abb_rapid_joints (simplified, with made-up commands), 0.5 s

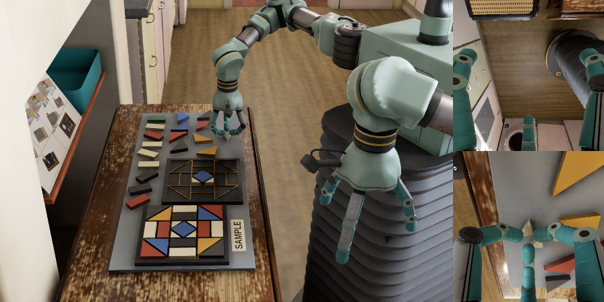R joints 88 101 -108 126 -127 87 -121, 249 -490 782, 0 0 -100, 52 -85 0, 16, tips 0 -16 132, 14 8 133, -14 8 132. L joints 113 49 -90 100 -120 131 -84, 466 274 1052, 0 0 -100, 0 -100 0, 142, tips 0 82 147, 71 -41 147, -71 -41 147. Torso joints 287. Base. Camera 1002 745 1600, -44 -73 -52, -86 51 1
T_ROB_R: MoveAbsJ [87.8,101.4,-108.0,125.8,-127.1,87.3,-120.8], v10, fine, tool0;
T_ROB_R: g_MoveTo 16.3;
T_ROB_R: Set_thumb [0.0,-16.4,132.4];
T_ROB_R: Set_index [14.1,8.3,133.1];
T_ROB_R: Set_middle [-13.6,7.8,132.3];
T_ROB_L: MoveAbsJ [112.9,49.2,-90.0,100.4,-119.5,131.1,-84.2], v10, fine, tool0;
T_ROB_L: g_MoveTo 142.1;
T_ROB_L: Set_thumb [0.0,82.0,146.6];
T_ROB_L: Set_index [71.1,-41.0,146.5];
T_ROB_L: Set_middle [-71.1,-41.0,146.5];
Set_torso [287.0];
Set_base [0.0,0.0,0.0];

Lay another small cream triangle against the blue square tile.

T_ROB_R: MoveAbsJ [86.8,100.4,-109.8,125.1,-127.3,84.1,-119.4], v30, fine, tool0;
T_ROB_R: g_MoveTo 16.6;
T_ROB_R: Set_thumb [0.0,-15.9,132.5];
T_ROB_R: Set_index [14.7,8.0,133.3];
T_ROB_R: Set_middle [-13.7,8.0,132.2];
